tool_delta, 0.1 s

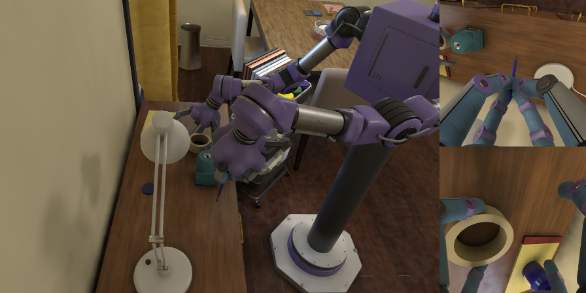R -54 870 976, -45 88 -14, -80 -33 50, 145, tips 0 -67 176, 97 0 179, 0 97 179, -78 3 179. L 67 608 558, -13 96 25, 79 25 -56, 2, tips 0 9 177, 11 4 179, -1 -13 180, -9 1 177. Camera 926, 5 68 73, 100 -8 0

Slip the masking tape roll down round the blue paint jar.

R500500500500500500498t500494504i500500499m500499500r507496500 L500500500500500500498t500491495i486500491m498513493r517501489
